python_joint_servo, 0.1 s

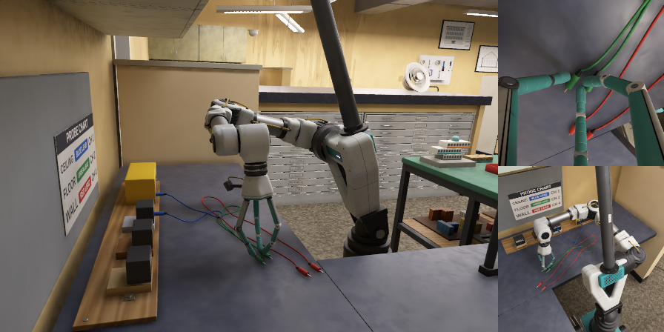R joints 125 -2 -94 91 -72 80 64, 442 223 768, -8 10 -99, -90 -44 3, 15, tips 0 -25 199, 8 4 199, -8 4 199. Torso joints 104. Base. Camera 624 1034 1223, -17 -95 -26, -99 16 3
arm.servo_j([2.178, -0.027, -1.637, 1.580, -1.261, 1.399, 1.125])
arm.gripper.move(0.015)
arm.move_thumb(0.000, -0.025, 0.199)
arm.move_index(0.008, 0.004, 0.199)
arm.move_middle(-0.008, 0.004, 0.199)
torso.move(0.104)
base.move(0.000, 0.000, 0.000)

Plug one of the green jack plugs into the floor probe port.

arm.servo_j([2.155, -0.027, -1.658, 1.586, -1.284, 1.378, 1.121])
arm.move_thumb(0.000, -0.024, 0.199)
